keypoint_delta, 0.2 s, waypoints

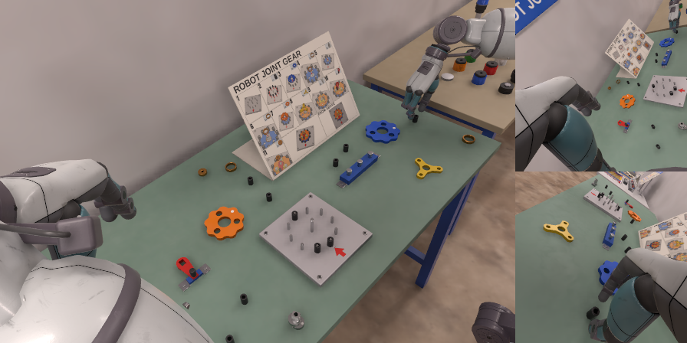R 447 777 1025, 0 100 0, -80 0 -60, 19, tips 21 30 153, 23 85 155, 8 54 93. L -196 341 229, 0 100 0, 8 0 -100, 119, tips 21 14 152, 30 -130 154, 6 -130 154. Base. Camera 820, -7 70 71, 100 9 0

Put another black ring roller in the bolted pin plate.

R499514499494500496505500504t500504500i500494500m500500500 L500500500t500500500 B500500500
